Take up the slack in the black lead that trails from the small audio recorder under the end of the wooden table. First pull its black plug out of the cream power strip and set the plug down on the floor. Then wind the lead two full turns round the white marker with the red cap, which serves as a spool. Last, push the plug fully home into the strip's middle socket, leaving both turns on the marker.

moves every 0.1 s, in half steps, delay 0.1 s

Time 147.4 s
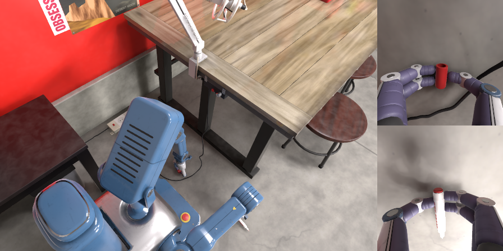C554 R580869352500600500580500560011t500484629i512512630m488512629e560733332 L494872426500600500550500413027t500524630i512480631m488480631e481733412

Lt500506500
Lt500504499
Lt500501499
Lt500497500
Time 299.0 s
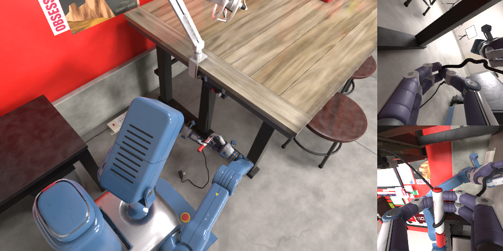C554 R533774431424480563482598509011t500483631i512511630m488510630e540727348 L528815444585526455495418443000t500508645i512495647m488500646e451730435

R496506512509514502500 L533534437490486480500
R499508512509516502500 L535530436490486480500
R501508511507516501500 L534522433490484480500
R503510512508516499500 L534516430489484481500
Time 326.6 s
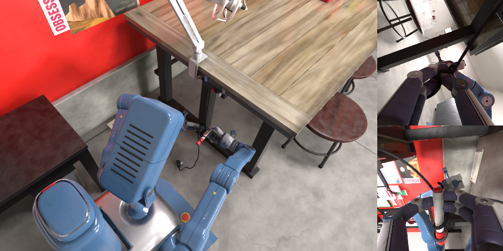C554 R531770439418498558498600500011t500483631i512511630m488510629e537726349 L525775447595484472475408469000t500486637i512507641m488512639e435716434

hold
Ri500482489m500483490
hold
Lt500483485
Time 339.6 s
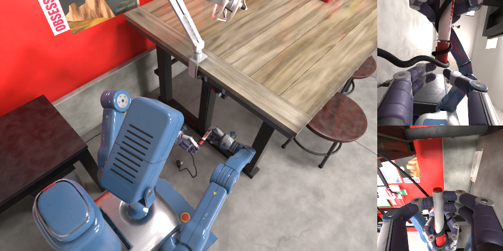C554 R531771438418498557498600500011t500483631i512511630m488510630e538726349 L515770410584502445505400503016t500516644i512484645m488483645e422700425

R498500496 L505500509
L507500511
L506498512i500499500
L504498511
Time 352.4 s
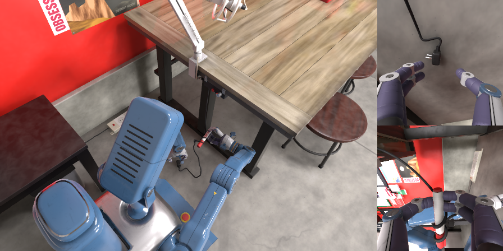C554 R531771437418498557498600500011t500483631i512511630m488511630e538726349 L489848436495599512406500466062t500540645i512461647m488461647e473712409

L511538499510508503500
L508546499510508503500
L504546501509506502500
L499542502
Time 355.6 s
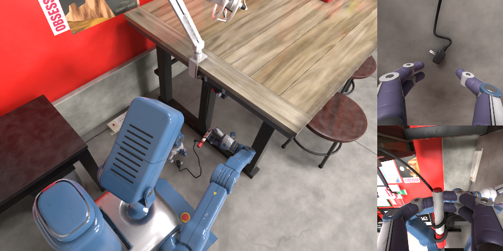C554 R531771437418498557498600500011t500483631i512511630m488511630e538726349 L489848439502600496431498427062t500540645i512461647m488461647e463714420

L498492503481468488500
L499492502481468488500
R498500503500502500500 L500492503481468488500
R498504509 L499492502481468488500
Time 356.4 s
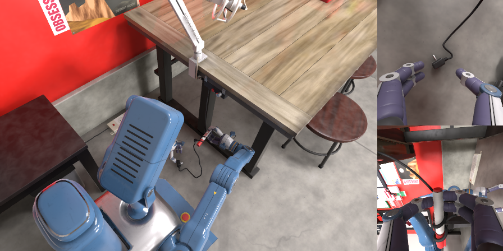C554 R531774441420498560498600501011t500483631i512511630m488511630e537729350 L489845440530592475474482405062t500540645i512461647m488461647e441718433

R497514523500508500500 L500490503481468488500
R499514524500508500500 L499490504481468488500
R497514523498508499500 L499490504481468488500
R498512522498508499500 L499490502481468488500
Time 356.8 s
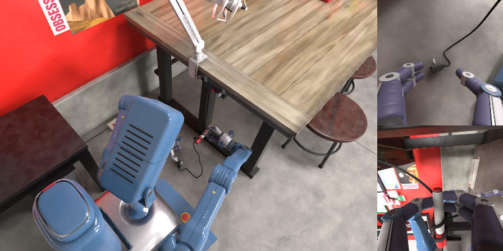C554 R531777446423498564498600501011t500483631i512511630m488511630e537732352 L490843440543586471492472404062t500540645i512461647m488461647e434720436

R497510523501508498500 L499490502480466490500
R498510526501508498500 L498490503480468490500
R496510525500508500500 L498488503480468490500
R497510523500508500500 L496488502480468490500
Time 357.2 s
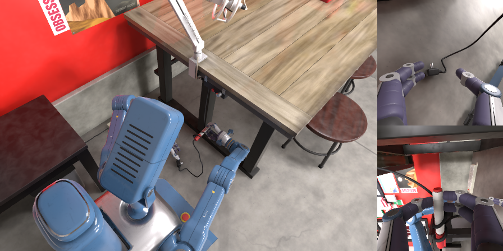C554 R531780452427499568499600501011t500483631i512511630m488511630e536737353 L490842441556578471512458410062t500540645i512461647m488461647e426723438

R497508523500508500500 L496488502479468491500
R497508523498508499500 L499486502479468491500
R497506523498508499500 L499486502479468491500
R496504522501508498500 L499486502479468491500
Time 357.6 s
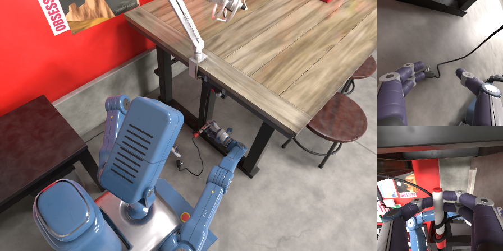C554 R531783459431500572499600500011t500483631i512511630m488511630e535742355 L491839442569568476531442425062t500540645i512461647m488461647e415726440

R495504516501506498500 L496484502479468491500
R497502513500506500500 L499482502479468491500
R497500510 L500480503479468491500
R496500505500504500500 L500480503480468490500
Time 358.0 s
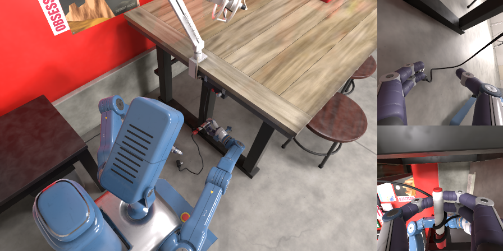C554 R531784463434500575500600500011t500483631i512511630m488511630e535745355 L491836442577561482541430441062t500540645i512461647m488461647e409728440

R496498499 L499478504479468488500
L499476504479468488500
L501474506480470490500
L501472506480470490500
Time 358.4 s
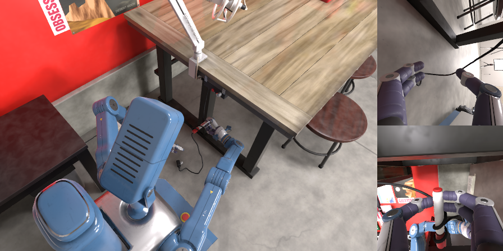C554 R531784464435500576500600500011t500483631i512511630m488511630e534746356 L492831444586551494547418466062t500540645i512461647m488461647e400731439

L499472504480468490500
L498472506480470490500
L498476506483476492500
L498478503485480493500
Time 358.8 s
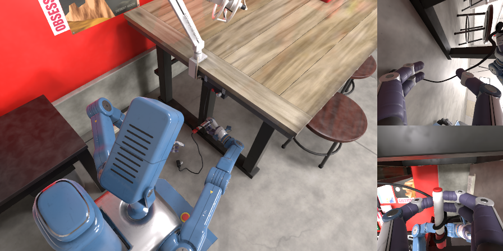C554 R531784464435500576500600500011t500483631i512511630m488511630e534746356 L493827445589546505546412487062t500540645i512461647m488461647e394733438

L496482502489484494500
L494486501492488497500
hold
hold
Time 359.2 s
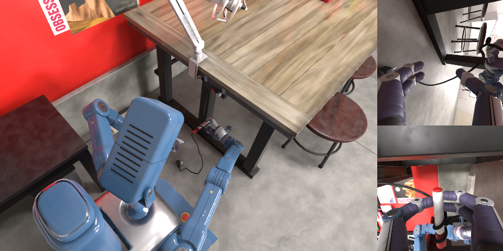C554 R531784464435500576500600500011t500483631i512511630m488511630e534746356 L493824446590543512543410500062t500540645i512461647m488461647e390734436

hold
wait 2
R496498495 L494494498
hold
hold
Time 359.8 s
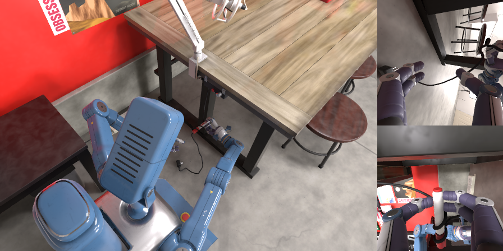C554 R531785464435500576500600500011t500483631i512511630m488511630e534746356 L493823446590543512543410500062t500540645i512461647m488461647e389734436

hold
R496502495
R498506493
R496510492
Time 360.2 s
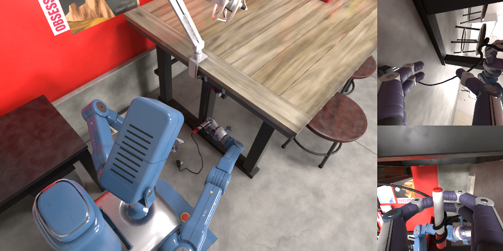C554 R531785464435500576500600500011t500483631i512511630m488511630e534747356 L493823446590543512543410500062t500540645i512461647m488461647e389735436

R495510491
R495510491
R496508492
hold
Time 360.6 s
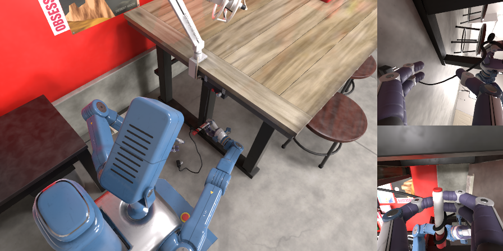C554 R531788463435500576500600500011t500483631i512511630m488510630e535749355 L493823446590543512543410500062t500540645i512461647m488461647e389735436

hold
hold
hold
hold
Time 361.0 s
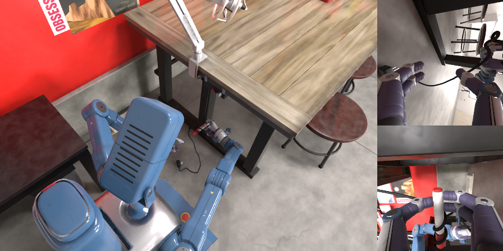C554 R531789463435500576500600500011t500483631i512511630m488510630e535749355 L493823446590543512543410500062t500540645i512461647m488461647e389735436

hold
R495500494493500509500
R495504494485500519500
R495506494481500521500
R495504494481500521500
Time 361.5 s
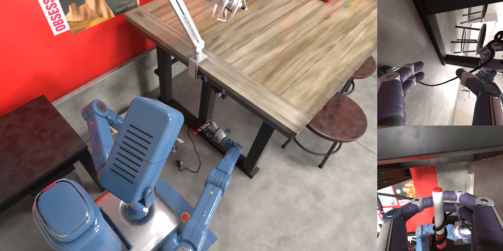C554 R531789463435500576493600495011t500483631i512511630m488510630e535749355 L493823446590543512543410500062t500540645i512461647m488461647e389735436

R495504491483500522500
R495504491484500521500
R495502494490500513500
hold
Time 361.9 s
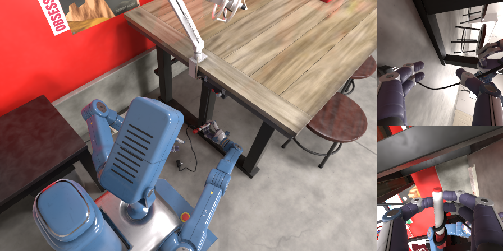C554 R531791463435500576477595481011t500483631i512511630m488510630e535750355 L493823446590543512543410500062t500540645i512461647m488461647e389735436

hold
hold
hold
R495498494491500508500
R495502494484498518500
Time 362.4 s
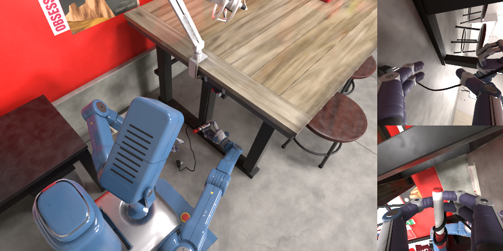C554 R531791463435499576476595480011t500483631i512511630m488510630e535750356 L493823446590543512543410500062t500540645i512461647m488461647e389735436

R495504494481498521500
R495504491483500522500
R493500492484502521500
R493500492487500517500
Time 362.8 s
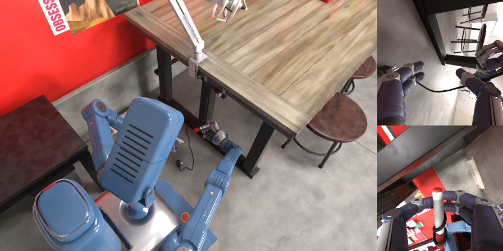C554 R530792462435500576462587468011t500483631i512511630m488510630e535750356 L493823446590543512543410500062t500540645i512461647m488461647e389735436

R495500494490500510500
hold
R496496495500500500500
hold
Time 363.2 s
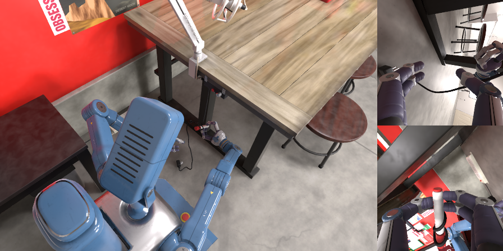C554 R530793462435500576456582463011t500483631i512511630m488510630e535750356 L493823446590543512543410500062t500540645i512461647m488461647e389735436

R496496495
hold
hold
R497496498504500495500 Lt500511500i500489500m500489500
R498494499509500489500
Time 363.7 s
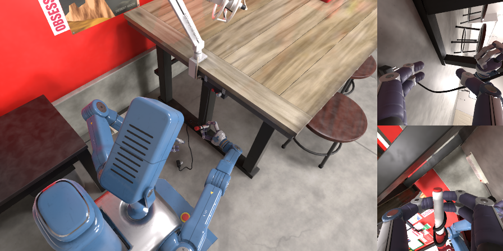C554 R530793462435500576457582463011t500483631i512511630m488510630e535750356 L493823446590543512543410500062t500540645i512461647m488461647e389735436

R500492500514502485500 Lm500490500
R502490501516502482500 L496494499
R502488504517502478500 L498488499500498497500
R504488505520502475500 L503480500501496496500
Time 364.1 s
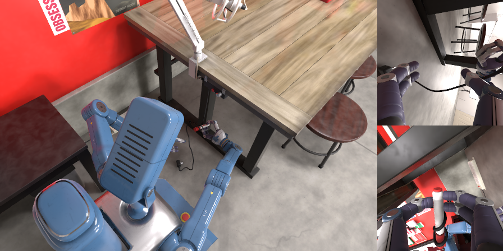C554 R531792463435500576467590472011t500483631i512511630m488510630e535751356 L493823446590543512543410500083t500550645i512451647m488451647e389734436

R502488504522504474500 L507472498501494493500
R502488501521504476500 L511468496502492491500
R502486501520502475500 L514464495500492490500
R502486501521502473500 L515460497501492488500
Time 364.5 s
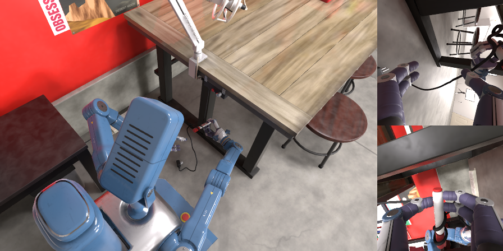C554 R532790465437500578484598487011t500483631i512511630m488510630e535752356 L496818446591538517538407502083t500551645i512451647m488450647e391733436

R502488501521502473500 L515456497501490488500
R499490502521502473500 L515458497501490488500
R500490500521504473500 L518458496500490487500
R498490499521504476500 L518460496501490486500
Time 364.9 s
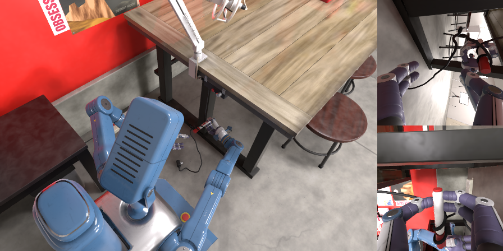C554 R533788467438500578504600503011t500483631i512511630m488510630e535753355 L500809445593530523530405504083t500551645i512451647m488450647e396728437

R498490499518502476500 L518460496501490488500
R498492499518502476500 L518460496501492488500
R498490496516502479500 L517460498501492488500
R496492495512502484500 L515464497501492488500
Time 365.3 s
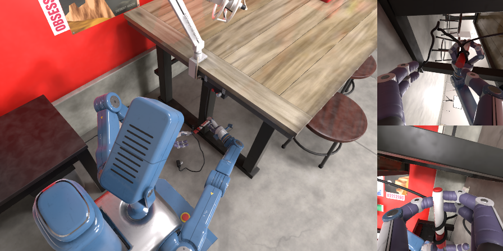C554 R534787469439500579523596518011t500483631i512511630m488510630e535753356 L506800445593521530520402505083t500551645i512451647m488450647e410718436

R496492495510502487500 L512468497500492490500
R495494494507500491500 L510472497502494491500
R495496494504500495500 L506478499502496494500
L504486501501496496500
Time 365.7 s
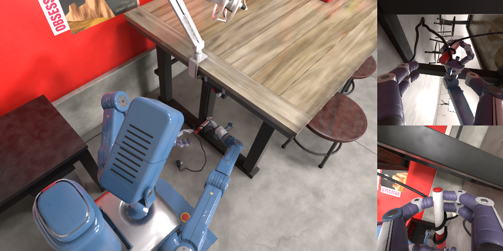C554 R534787469440500580530593523011t500483631i512511630m488510630e535753356 L508795444593515534515401505083t500551645i512451647m488450647e418714434

L502492501
L498496499
hold
hold
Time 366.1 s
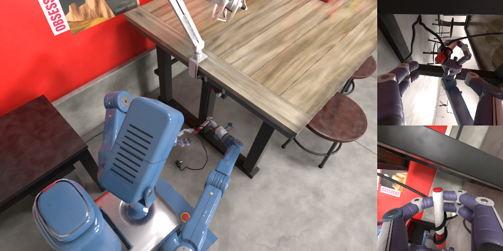C554 R534787469440500580530593523011t500483631i512511630m488510630e535754356 L509794444593514535513401505083t500551645i512451647m488450647e421712433

hold
hold
hold
hold
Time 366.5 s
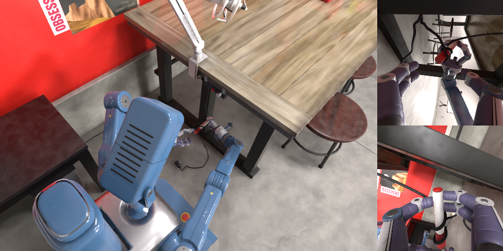C554 R534787469440500580530593523011t500483631i512511630m488510630e535754356 L509794445593514535513401505083t500551645i512451647m488450647e421712433

hold
hold
L505496504
L511492509
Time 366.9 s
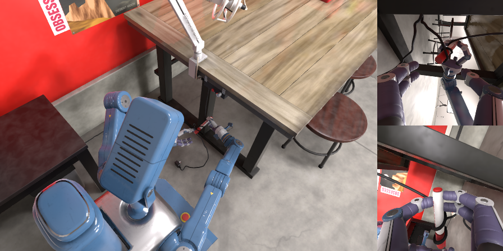C554 R534787469440500580530593523011t500483631i512511630m488511630e535754356 L510794445593514535513401505083t500551645i512451647m488450647e422711433

L517490511
L520490513
L525490517
L525488517
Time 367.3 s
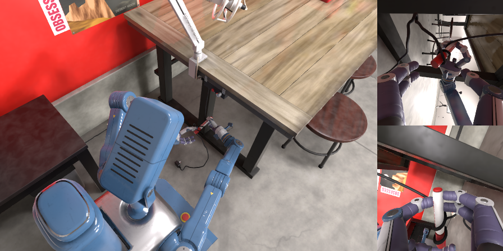C554 R534787469440500580530593523011t500483631i512511630m488510630e535754356 L514792447593514535513401505083t500551645i512451647m488450647e428709431

L522488514
L519490512
L514492508
L508496506
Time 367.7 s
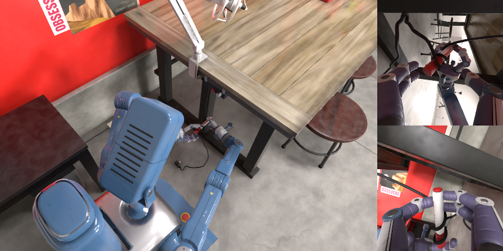C554 R534787469440500580530593523011t500483631i512511630m488511630e535754356 L519790451593514535513401505083t500551645i512451647m488450647e435706428

hold
L499498502
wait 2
Rt500519488i500486492m500487493
Rt500507497i500495498m500495498
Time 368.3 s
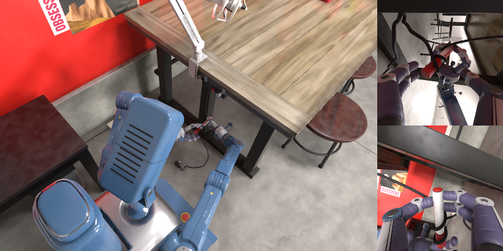C554 R534787469440500580530593523011t500483631i512511630m488511630e535754356 L519790451593514535513401505083t500551645i512451647m488450647e437705427

Rt500499500i500501500m500501500
Rt500497499i500503500m500503500
Rt500495499i500504500m500505500
Rt500497498i500506499m500506500
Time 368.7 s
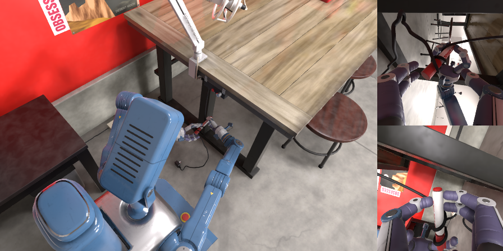C554 R534787469440500580530593523016t500480631i512513631m488513630e535754356 L519790451593514535513401505083t500551645i512451647m488450647e437705427

Rt500499498m500506500
Rt500503499i500503500m500503500 L500498500
hold
hold
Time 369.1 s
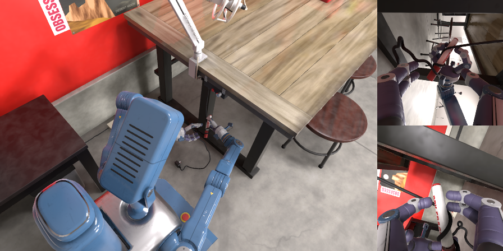C554 R534787469440500580530593523022t500479629i512518630m488518630e535754356 L520790451593514535513401505083t500551645i512451647m488450647e437705427

hold
hold
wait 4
L499500489
L502504478
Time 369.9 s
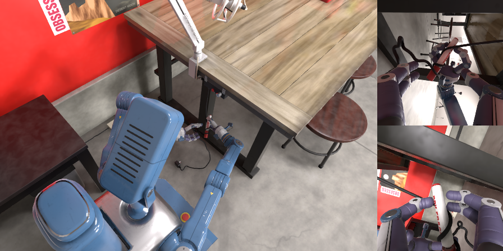C554 R534787469440500580530593523021t500480630i512518631m488518630e535754356 L520790450593514535513401505083t500551645i512451647m488450647e438705426

L507508468500498500500
L514508465500496500500
R495494491 L522504469500494500500
L526500477500492500500
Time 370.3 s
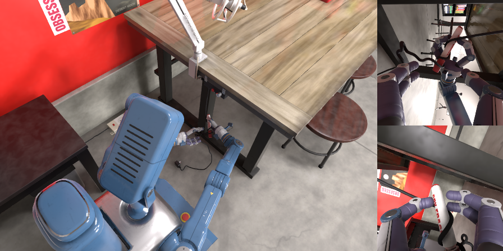C554 R534787469440500580530593523021t500480630i512518631m488518630e535754356 L522792445592514537513401505083t500551645i512451647m488450647e448704422

L523496483501492498500
L516496489
L508498493500498500500
L501498498500498500500
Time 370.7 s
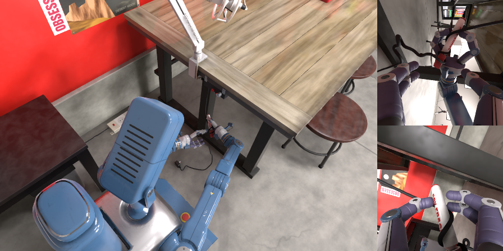C554 R534786469440500580530593523021t500480630i512518631m488518630e535753356 L526792442590514541513401505083t500551645i512451647m488450647e463703410

hold
hold
hold
Rt500489501i500512500m500512501
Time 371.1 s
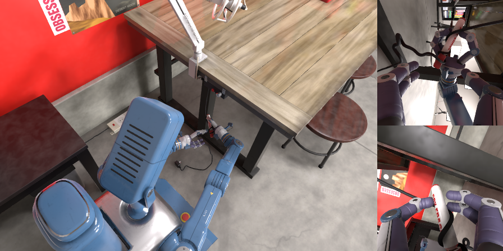C554 R534786469440500580530593523021t500480630i512518631m488518630e535753356 L526792442590514542513401506083t500551645i512451647m488450647e464703409

Rt500487501i500513500
Rm500511500
hold
hold
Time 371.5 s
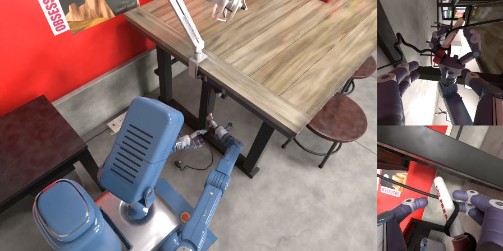C554 R534786469440500580530593523045t500468630i512530631m488530631e535753356 L526792442590514542513401506083t500551645i512451647m488450647e464703409

Rt500500499
hold
hold
hold
